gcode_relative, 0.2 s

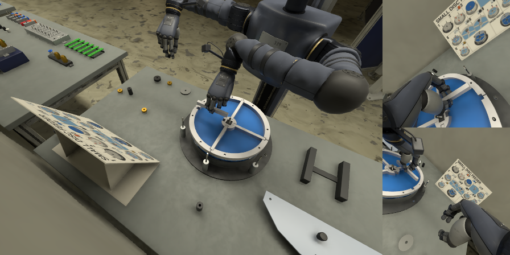R 440 -251 242, -1 0 -100, 87 50 0, 24, tips 15 28 124, 24 66 126, 7 67 126, -10 41 66, -21 39 60. L 460 39 162, 1 0 -100, -92 -40 -1, 6, tips 15 -36 124, 24 -57 125, 7 -58 125, -10 -43 56, -22 -42 50. Base. Camera 812 346 641, -38 -47 -80, -79 61 1

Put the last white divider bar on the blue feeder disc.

T1 G91 G1 X0.0 Y0.0 Z0.0 A0.0 B0.0 C0.0 S23.9
T2 G91 G1 X-8.1 Y-10.8 Z-21.7 A0.0 B0.0 C0.0 S0.0
